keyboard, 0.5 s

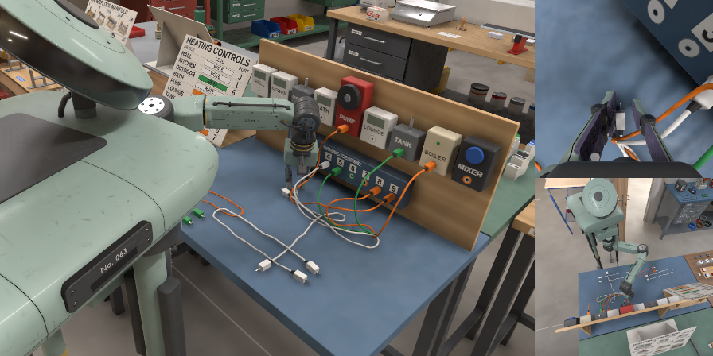R 117 684 1090, 0 96 26, 100 0 0, 26. Base. Camera 1558, 3 52 85, 100 -5 0

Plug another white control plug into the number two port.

> s32
